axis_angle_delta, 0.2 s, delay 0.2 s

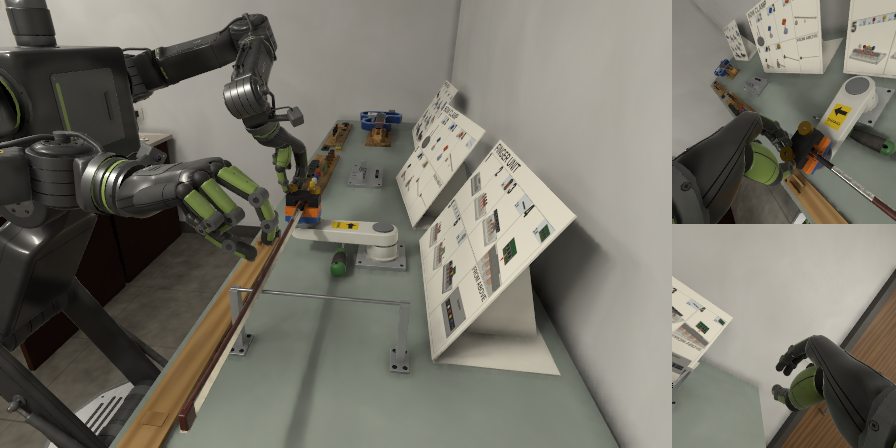R 539 -363 270, 72 -8 -69, 68 -9 72, 20, tips 15 29 124, 23 64 125, 7 65 125, -10 40 66, -22 39 59. L 463 98 167, 0 0 -100, -43 -90 1, 17, tips 15 -31 124, 24 -64 125, 6 -64 125, -10 -41 64, -21 -39 57. Base. Camera 673 -737 470, -12 90 -42, 99 14 1

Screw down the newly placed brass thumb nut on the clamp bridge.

right position: 0.0 0.0 0.0; thumb: 0.0 0.0 0.0; index: 0.0 -0.1 0.0; middle: 0.0 0.0 0.0; ring: 0.0 0.0 0.0; little: 0.0 0.0 0.0
left position: -0.1 0.1 0.1; rotation: -0.01 0.00 -1.00 34.2; gripper: 0.2; thumb: 0.2 -1.5 -0.4; index: -0.1 0.7 -0.2; middle: -0.1 0.7 -0.3; ring: 0.0 0.0 -0.5; little: 0.0 0.0 -0.3
base: 0.0 0.0 0.0
